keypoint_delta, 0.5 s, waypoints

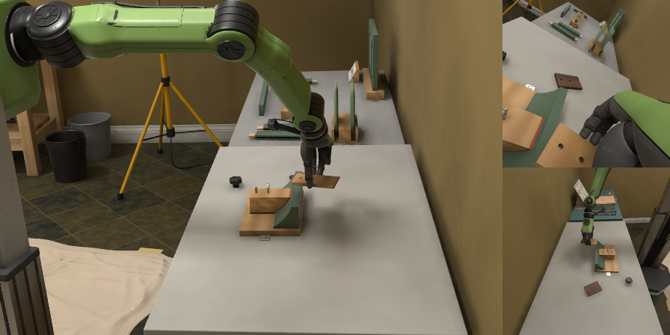R 114 650 1558, -2 100 1, 32 0 95, 52, tips 15 11 124, 23 78 125, 6 78 125, -11 42 56. Base. Camera 771, -2 37 93, 100 5 0

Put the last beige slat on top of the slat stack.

R401501554519500508488500486t501508500i500496500m500496499r500500500 B500500500
